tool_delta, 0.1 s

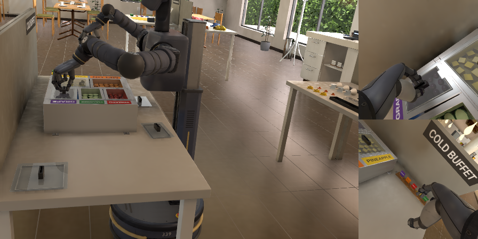R -469 357 2062, 0 100 0, -87 0 -50, 68, tips 15 5 125, 24 88 125, 6 88 125, -10 40 66, -21 39 60. L -447 446 1485, -3 100 1, 97 2 26, 9, tips 15 -34 124, 24 -58 126, 6 -58 125, -10 -43 56, -22 -41 51. Base. Camera 576, 3 34 94, 100 -9 0

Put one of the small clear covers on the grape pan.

R500500500500500500499t500500500i500500500m500500500r500500499l500500500 L500500499500500500502t500501500i500498500m500498500r500500500l500500500 B500500500
